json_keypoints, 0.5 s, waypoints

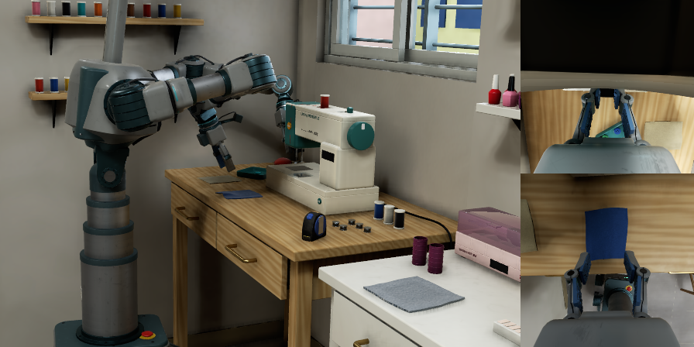R 377 123 101, 40 6 -91, 15 -99 0, 54. L 625 217 127, 5 -43 -90, -99 -14 1, 18. Camera -165 -2113 556, 27 94 -20, 96 -28 2
{"right": {"points": [329.0, 116.0, 210.2, 371.9, 159.6, 100.6, 382.8, 86.9, 100.6]}, "left": {"points": [618.8, 269.1, 234.9, 606.1, 214.5, 127.1, 643.7, 219.8, 126.7]}}

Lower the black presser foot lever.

{"right": {"points": [327.6, 115.5, 227.3, 370.4, 158.8, 117.6, 381.2, 86.0, 117.7]}, "left": {"points": [617.7, 269.8, 229.6, 614.1, 216.3, 121.8, 633.9, 219.1, 121.6]}}
